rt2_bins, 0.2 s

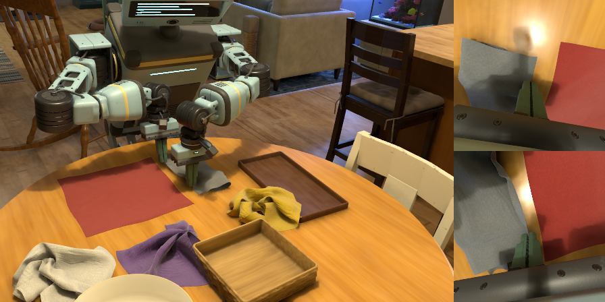R 361 -122 20, 18 0 -98, -1 -100 0, 2. L 531 -103 22, 0 -1 -100, -1 -100 1, 1. Base. Camera 1532 -611 717, -75 47 -47, 51 86 5

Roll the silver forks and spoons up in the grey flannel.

0 128 127 128 128 128 128 248 128 126 128 119 128 128 255 128 128 128
